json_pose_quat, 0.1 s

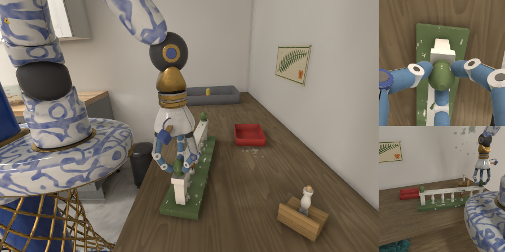R 390 -88 134, -1 -1 -100, -82 57 0, 24, tips 0 -20 146, 18 10 146, -17 10 146. Base. Camera 448 -472 391, -6 92 -38, 100 4 -6
{"arm": {"position": [0.390, -0.088, 0.134], "rotation": [0.004, 0.462, -0.887, 0.002], "gripper": 0.024, "thumb": [0.000, -0.020, 0.146], "index": [0.018, 0.010, 0.146], "middle": [-0.017, 0.010, 0.146]}, "base": [0.000, 0.000, 0.000]}

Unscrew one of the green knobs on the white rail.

{"arm": {"rotation": [0.002, 0.440, -0.898, -0.004], "gripper": 0.025, "thumb": [0.000, -0.021, 0.146], "index": [0.018, 0.011, 0.146], "middle": [-0.019, 0.010, 0.146]}}
